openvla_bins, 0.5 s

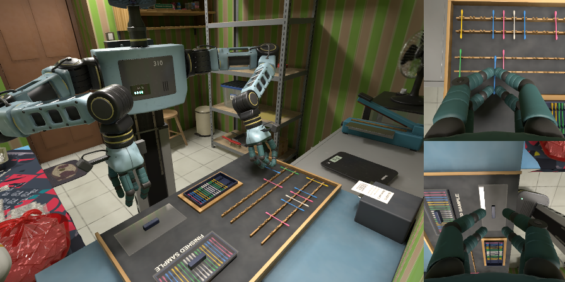R -191 125 564, 4 90 43, -68 -29 67, 26, tips 19 -21 131, 19 21 131, -19 21 131, -19 -21 131. L 188 77 798, 35 93 8, -72 32 -61, 0, tips 19 6 131, 19 -7 131, -19 -8 131, -19 8 131. Base. Camera 492, -4 -90 -43

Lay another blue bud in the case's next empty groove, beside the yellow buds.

128 128 128 128 128 128 60 128 128 128 128 128 128 128 128 128 128 128 128 50 133 121 144 121 140 0 128 128 128 128 128 128 128 128 128 128 128 128 128 128 128
